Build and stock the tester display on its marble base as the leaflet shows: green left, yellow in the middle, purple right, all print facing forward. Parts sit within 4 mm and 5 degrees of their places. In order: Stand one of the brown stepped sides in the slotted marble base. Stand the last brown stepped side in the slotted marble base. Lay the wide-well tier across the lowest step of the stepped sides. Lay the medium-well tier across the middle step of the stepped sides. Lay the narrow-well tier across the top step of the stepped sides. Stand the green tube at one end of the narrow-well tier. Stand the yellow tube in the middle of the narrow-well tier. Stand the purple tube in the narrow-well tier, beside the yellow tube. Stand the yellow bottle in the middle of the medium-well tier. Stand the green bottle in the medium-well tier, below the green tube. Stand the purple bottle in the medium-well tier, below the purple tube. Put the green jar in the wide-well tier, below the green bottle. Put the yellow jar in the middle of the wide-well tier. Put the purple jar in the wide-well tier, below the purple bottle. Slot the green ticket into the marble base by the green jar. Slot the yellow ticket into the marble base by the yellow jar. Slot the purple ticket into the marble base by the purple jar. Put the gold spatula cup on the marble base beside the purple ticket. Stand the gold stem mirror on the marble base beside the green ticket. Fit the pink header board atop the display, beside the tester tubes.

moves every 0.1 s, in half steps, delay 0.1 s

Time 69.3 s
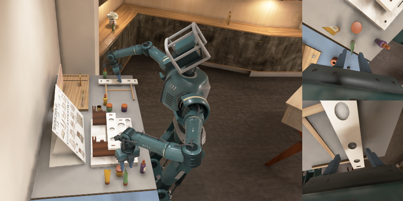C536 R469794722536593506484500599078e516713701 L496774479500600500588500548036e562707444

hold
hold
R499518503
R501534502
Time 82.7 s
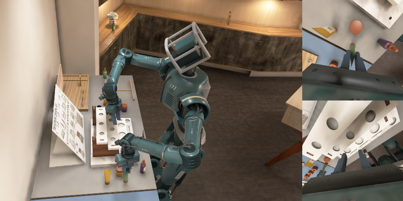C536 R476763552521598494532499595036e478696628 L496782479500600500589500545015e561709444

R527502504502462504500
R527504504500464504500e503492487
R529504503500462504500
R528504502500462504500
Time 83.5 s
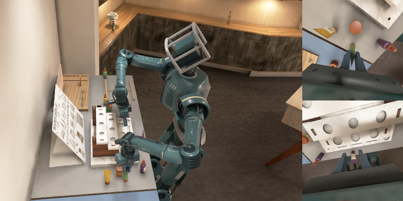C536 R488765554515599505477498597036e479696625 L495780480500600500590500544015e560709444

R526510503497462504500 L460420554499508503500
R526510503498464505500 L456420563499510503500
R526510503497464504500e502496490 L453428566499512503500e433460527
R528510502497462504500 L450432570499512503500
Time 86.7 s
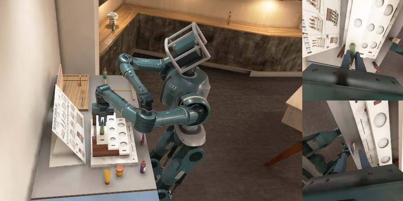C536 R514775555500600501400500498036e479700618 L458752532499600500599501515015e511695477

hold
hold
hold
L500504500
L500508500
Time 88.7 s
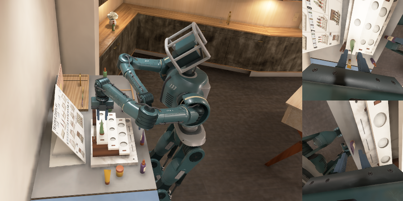C536 R514775555500600501400500498036e479700618 L459740530499600501598501518032e513689477

L511516459500462500500
L511520459500462500500
L511524456499462498500
L514526453499462498500
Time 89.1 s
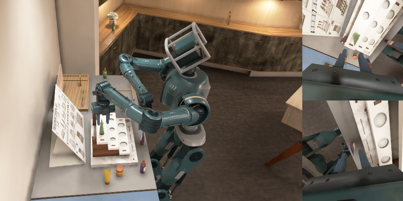C536 R514775555500600501400500498036e479700618 L461742521499600501591501542036e518690471

L513526451500464500500e528506470
L513526451500464500500
L513528451500462500500
L513530451500462500500
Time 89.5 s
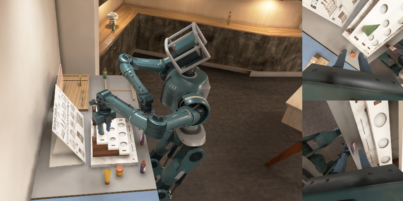C536 R514775555500600501400500498036e479700618 L464747511500600500576500565036e523692465

L514532453500462500500
L512532453500462500500
L511534456499464498500
L513534455499464498500
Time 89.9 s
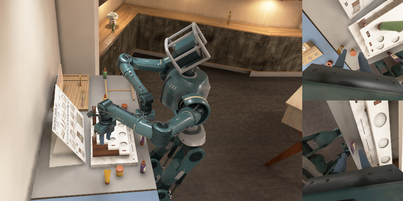C536 R514775555500600501400500498036e479700618 L466754501500600500554500584036e529696459

L513536455500462500500e528512479
L513536455500462500500e527510482
L512536453500462500500e525514483
L512538453500462500500e525518483
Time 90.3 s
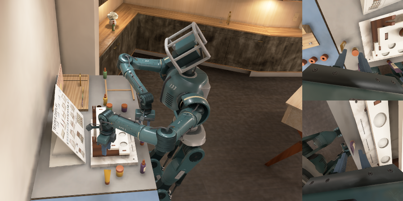C536 R514775555500600501400500498036e479700618 L469762491500600500529500596036e535699455

L512540453500462500500e524514486
L511544456500466500500
R500500500 L509546469500476500500
L506548481500488500500
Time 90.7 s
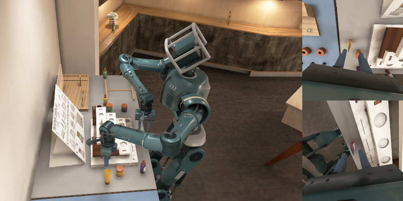C536 R514775555500600501400500498036e479700618 L472770481500600500502500600036e540702452

L503530492
L501510497
hold
L498500501500500500500
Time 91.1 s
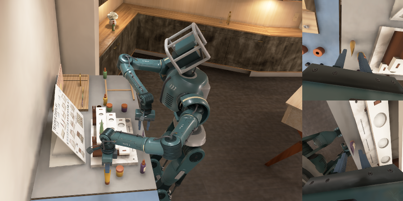C536 R514775555500600501400500498036e479700618 L473777479501600500496500600036e540705451

hold
L500504500
L500524500
L497548499
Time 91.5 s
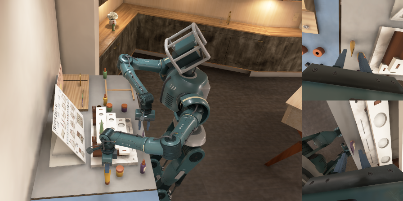C536 R514775555500600501400500498036e479700618 L472778479500600500496500600036e540705451

L497554499
L500544500
L500524500
hold
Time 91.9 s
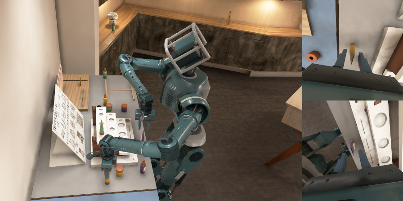C536 R514775555500600501400500498036e479700618 L472788479501600500496500600036e538709452

hold
L500500500500500500464
hold
hold
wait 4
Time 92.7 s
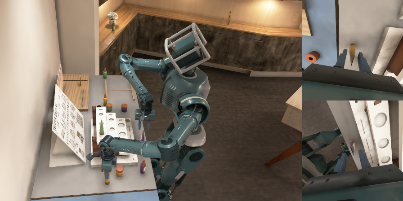C536 R514775555500600501400500498036e479700618 L472788479501600500496500600029e538709452

hold
hold
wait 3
L500488500
L500476500
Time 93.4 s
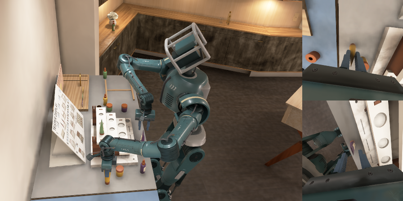C536 R514775555500600501400500498036e479700618 L472788479501600500496500600015e538709452

L500472500e502486499
L500476500e500486500
L500486500
hold
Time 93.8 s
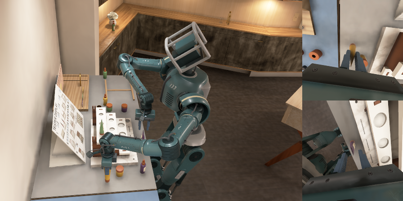C536 R514775555500600501400500498036e479699617 L472783479501600500496500600015e539707451

hold
hold
L506482521500512500500
L512466541498522501500
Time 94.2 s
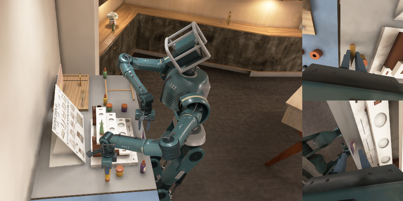C536 R514775555500600501400500498036e479699617 L472782479501600500497500600015e539707451

L516454554497530499500
L517450561497534499500
L515448566498536501500
L513448570498536501500e484472513
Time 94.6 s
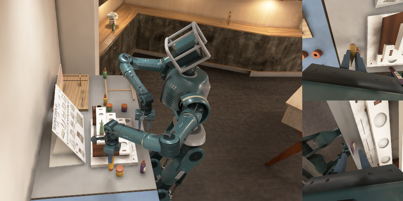C536 R514775555500600501400500498036e479699617 L476772491500600498520502598015e539703452

L509450572499536498500e474470520
L507452571499536498500e468472525
L501454569498534501500
L497456569498534501500
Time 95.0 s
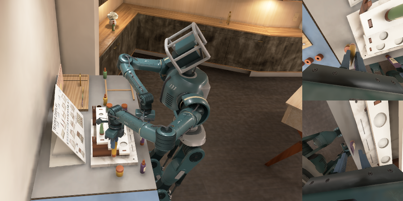C536 R514775555500600501400500498036e479700618 L478761506499600497545503589015e534698456

L492458569498536501500
L486460570498536501500
L482462567498534501500
L479464564499536503500e462476544
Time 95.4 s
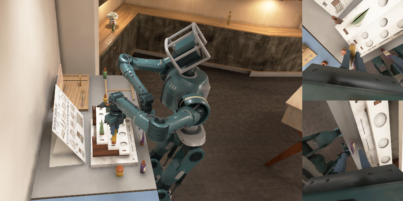C536 R514775555500600501400500498036e479700618 L476753521498600496567505574015e525693463

L473468563499536503500e463478546
L471474562499534503500e462484548
L466482562501534502500e461492551
L463488559501536502500
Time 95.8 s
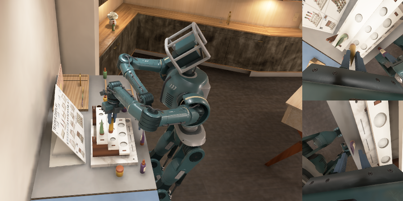C536 R514775555500600501400500498036e479700618 L470746534495600496584506554015e517689473

L461490556499536503500
L460492554499536503500
L456494551499536503500
L457498548499532503500
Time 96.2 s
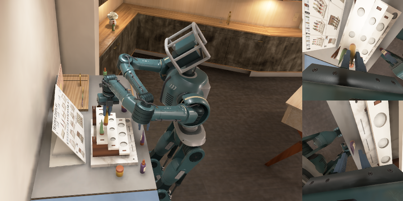C536 R514775555500600501400500498036e479700618 L461744546493600498595507530015e509689484

L468514534499522503500
L481530521501512502500
L491526509501506502500
hold
